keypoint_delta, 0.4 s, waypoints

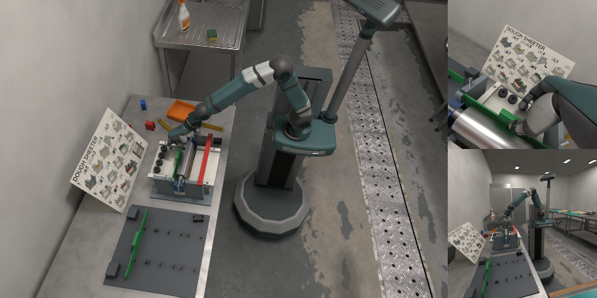R -192 1095 804, -4 96 -27, -99 0 14, 16, tips 15 25 125, 15 69 125, 7 43 74. Base. Camera 1305, 2 80 59, 100 -2 0

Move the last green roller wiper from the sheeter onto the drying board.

R499527499493500501508500499t500506500i500495500m500500500 B500500500
